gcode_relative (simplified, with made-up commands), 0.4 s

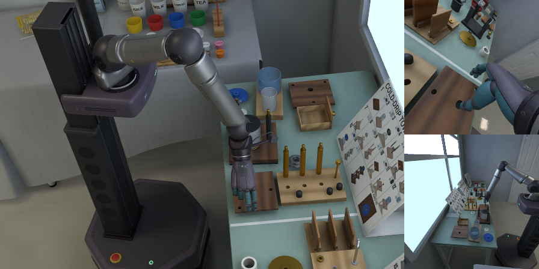R 514 -216 53, 0 0 -100, 24 -97 0, 78, tips 15 0 125, 24 93 126, 7 93 125, -10 40 66, -21 39 59. Base. Camera 726 -1293 1490, -21 66 -72, 97 20 -10

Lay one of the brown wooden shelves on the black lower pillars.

G91 G1 X0.3 Y0.0 Z-25.7 A0.0 B0.0 C0.0 S77.6
